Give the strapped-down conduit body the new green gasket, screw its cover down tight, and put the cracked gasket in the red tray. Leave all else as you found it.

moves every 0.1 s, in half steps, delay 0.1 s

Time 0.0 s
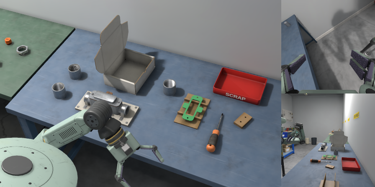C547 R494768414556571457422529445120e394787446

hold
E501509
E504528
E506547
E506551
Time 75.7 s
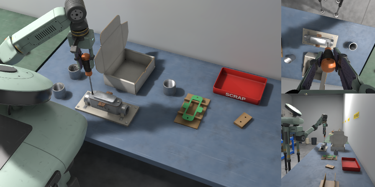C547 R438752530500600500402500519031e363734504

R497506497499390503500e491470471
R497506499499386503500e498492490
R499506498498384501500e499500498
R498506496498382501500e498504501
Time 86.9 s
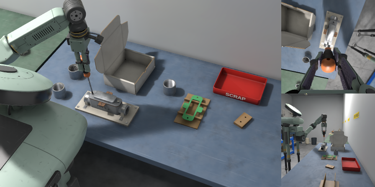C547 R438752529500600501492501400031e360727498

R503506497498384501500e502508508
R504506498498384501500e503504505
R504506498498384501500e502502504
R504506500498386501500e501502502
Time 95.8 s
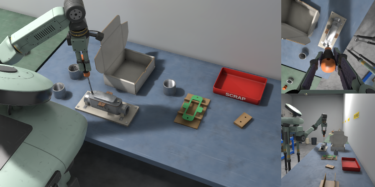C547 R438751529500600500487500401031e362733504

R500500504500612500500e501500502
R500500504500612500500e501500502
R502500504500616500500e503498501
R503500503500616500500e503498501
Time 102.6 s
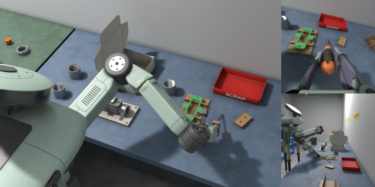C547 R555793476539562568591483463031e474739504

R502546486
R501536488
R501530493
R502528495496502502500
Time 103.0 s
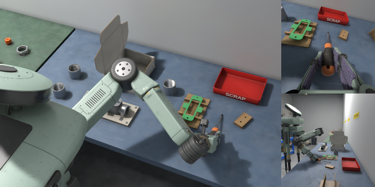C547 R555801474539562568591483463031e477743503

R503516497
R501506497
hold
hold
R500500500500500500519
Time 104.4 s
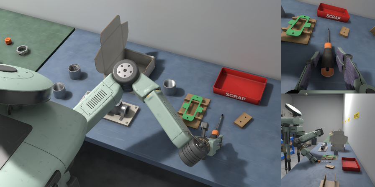C547 R555803473539563567591483463050e478744503

R493440503498498501500
R481440511495492503500
R458444524491482504500
R434452533485474507500
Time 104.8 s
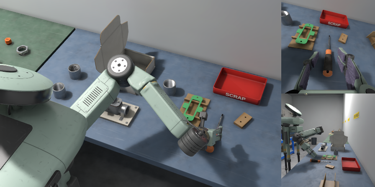C547 R550790476534567567594483470056e473738505

R419456539482470508500
R414458542481466507500
R412464543481464507500
R408468544479464507500e428476531
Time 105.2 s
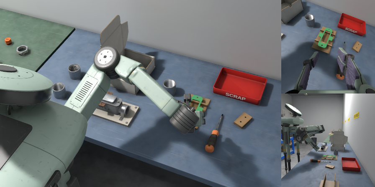C547 R534781483517576563598485491056e464736511

R406474545478464506500e416466528
R408476544478464504500
R408480544477462502500
R406484545478460499500e402492525
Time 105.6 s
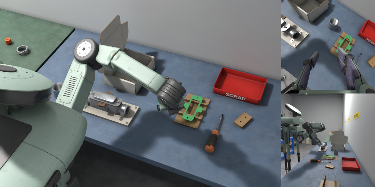C547 R514775493500586551597488520056e446731518

R408490544477462497500e390484515
R406492544477462497500e389500516
R405494546478460495500e387514517
R405500546477460493500e375502500
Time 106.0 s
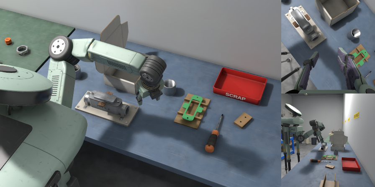C547 R493773503490594534587492548056e423730522

R405504546478460490500e371508491
R408508544480460490500e380524489
R408514544482460489500e375516472
R410518544482462489500e378520464
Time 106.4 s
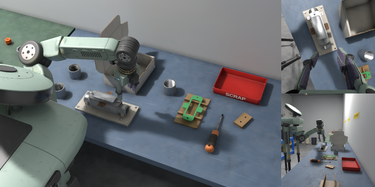C547 R473774513491598515568495573056e395733522

R415520541483464488500e391532464
R423524538485468487500e399520452
R443532529491476491500e425512457
R467538515496486495500e457518478
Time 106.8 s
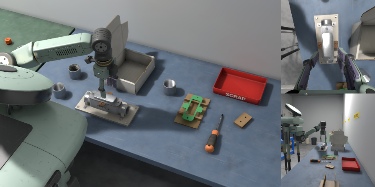C547 R455779522499600502546499589056e370738513

R490540507497494499500
R497536503
R500528500
R499520498
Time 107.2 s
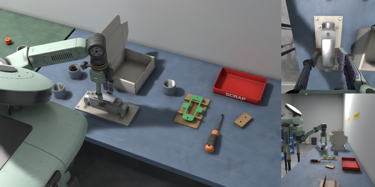C547 R452788523500600500542500591056e364743510

R500510500
hold
R500500500
hold
R500500500500500500460
R500500500500500500460
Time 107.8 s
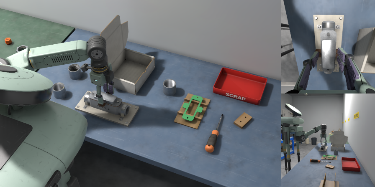C547 R452789523500600500543500590056e364743510

R500500500500500500460
R500500500500500500460
R500500500500500500460
hold
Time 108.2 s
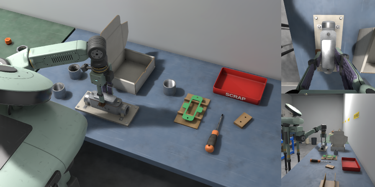C547 R452790523500600500543500590038e364743510

hold
hold
hold
hold
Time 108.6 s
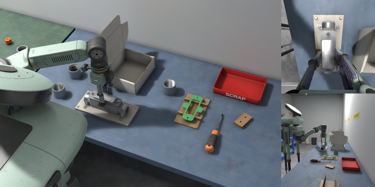C547 R452790523500600500543500590037e364743510

R500496500
R500494500
R500490500
R500488500
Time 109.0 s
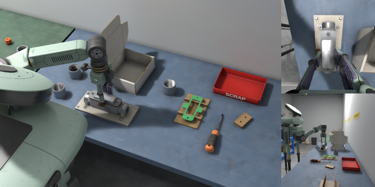C547 R452789523500600500543500590037e364743510

R500492500
hold
hold
R500480500
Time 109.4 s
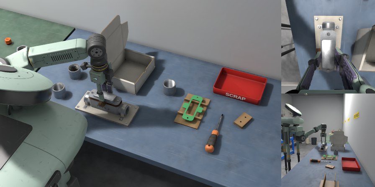C547 R452787523500600500543500590037e364742510

R500460500
R494448501503506503500
R484446503508514507500
R471454504512522516500e505476491
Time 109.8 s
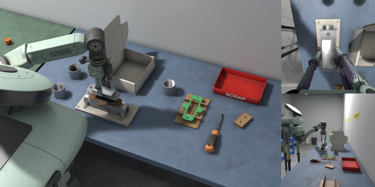C547 R450777523498600503547498588037e365737508

R462464504517530523500
R458472504520536524500
R454474506521538526500
R459476506520534524500e487480477
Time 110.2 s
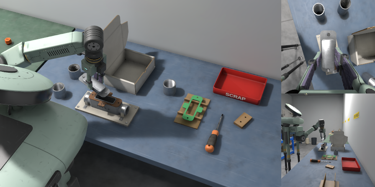C547 R442771524485597518566497575037e365734506

R463478506518530520500e482466462
R471484504512524516500e484472465
R481488502508516512500
R491494500505508506500
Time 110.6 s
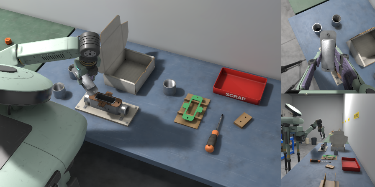C547 R435766525476592533581500559037e361728499

hold
R500500500
hold
hold
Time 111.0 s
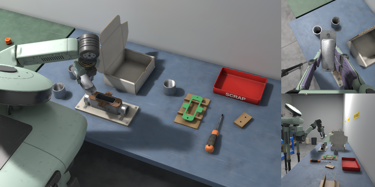C547 R434766525476590535582500558037e361728499

hold
Re500510509
Re503524521
hold
Re502510510
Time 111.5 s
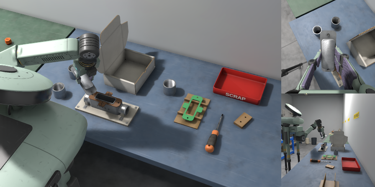C547 R435766525476591535582500557037e361731501

hold
hold
hold
B500499500
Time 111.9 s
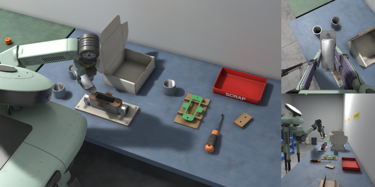C547 R435766525476591535582500558037e361732502

B500496500
R500500500 B500493500
B500491500
B500488499
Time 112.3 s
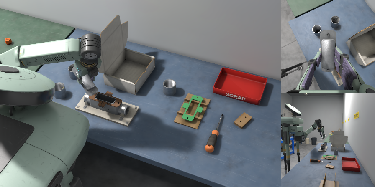C547 R436766524476591535582500558037e363732501

B501485499
B501482500
B501479500
B501477499
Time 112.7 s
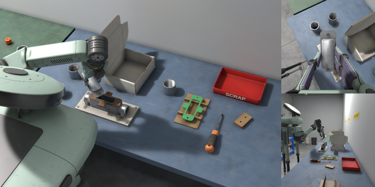C547 R443766522476591535582500558037e369732499

B501475499
B501472499
B501469499
B501468499
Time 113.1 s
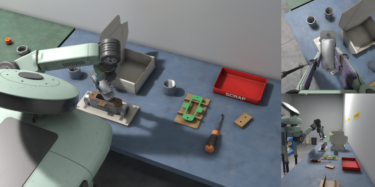C547 R454766517476591535582500557037e380732495

B502465499
B502463499
B502462499
B502461499
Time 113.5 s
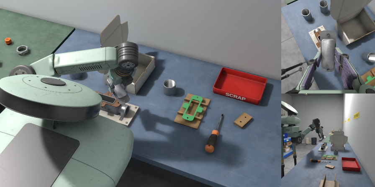C547 R472766510476591535582500557037e398732488

B501460499
B501459499
B502457499
B502457499
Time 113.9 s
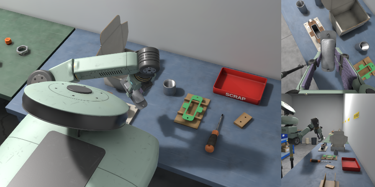C547 R487766504476591535582500557037e411732482

B502456499
B502455498
B502456498
B502455499
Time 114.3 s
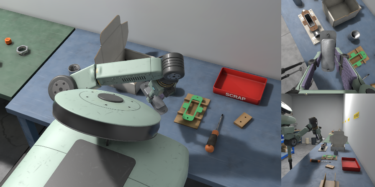C547 R506766496476591535583500556037e430732475

B502455499
B502456499
B502457499
B501458499
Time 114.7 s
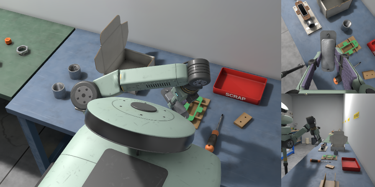C547 R526766488476591535583500556037e453732466

B501458499
B502460498
B502462498
B502463499
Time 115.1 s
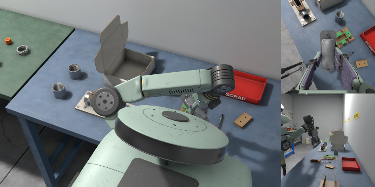C547 R542766481476590535583500556037e466732460

B501464499
B501467499
B501469499
B502470500
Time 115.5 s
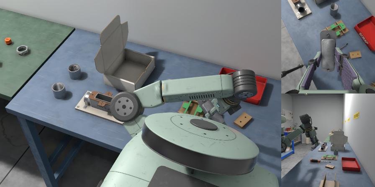C547 R556766475476591535583500555037e481732454

B502473499
B501476499
B500478499
B501481500
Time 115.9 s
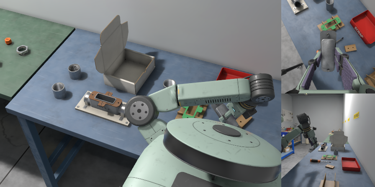C547 R568766470477591535583500555037e494732448

B501483500
B501486500
B500489499
B500492499
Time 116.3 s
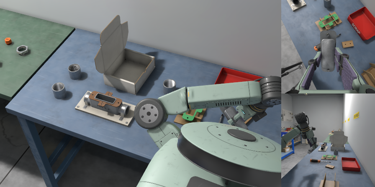C547 R574766467477591535583500555037e500732446

B500495500
hold
hold
hold
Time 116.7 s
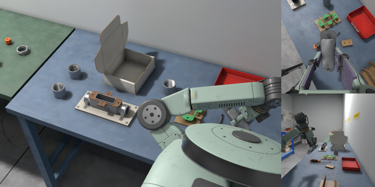C547 R575766466477591535583500555037e501732445

hold
R498510514495508498500e489504492
R495522531487516495500e479506484
R495532547479524493500e471514483
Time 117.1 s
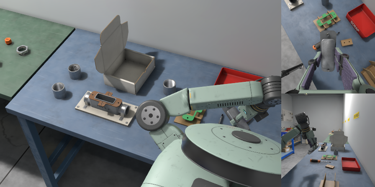C547 R575768469479592533586501552037e501732445

R493540562475530490500e474534497
R492546569472534489500e479554512
R492548569472536489500e488542512
R492546564474534488500e496536515
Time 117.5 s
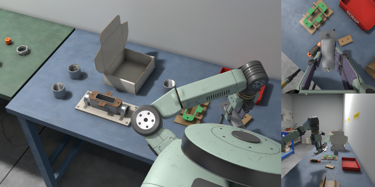C547 R573778484493599515596503527037e495741445

R493540557477530489500e504524516
R495532545481524494500e507506510
R497520530489516496500e509502509
R498508514495508498500
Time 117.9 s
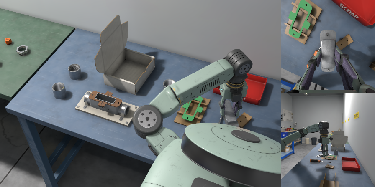C547 R572785494499600501599501510037e496744447

hold
hold
hold
hold
R520506504
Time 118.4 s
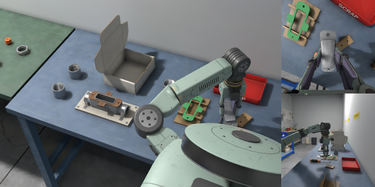C547 R572785495500600500600500508037e497744448

R542514508
R562522512
R569528513
R559530511502502499500
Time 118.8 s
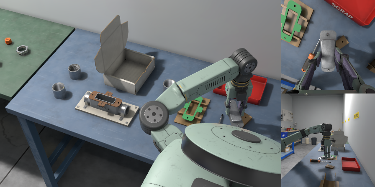C547 R582789497499600499600501508037e505745455

R542532508
R522534505
R507536501
R502534499
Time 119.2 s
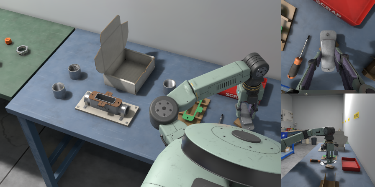C547 R590796498500600500600500507037e509747459

R500528500
R500520500
R500512500
R500506500
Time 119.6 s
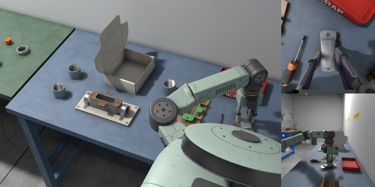C547 R590802498500600500600500507037e509750459

hold
hold
R500502500500500500519
hold
hold
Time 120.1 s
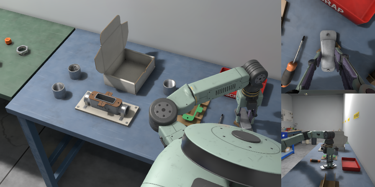C547 R590803498500600500600500507038e509750459

hold
hold
hold
hold
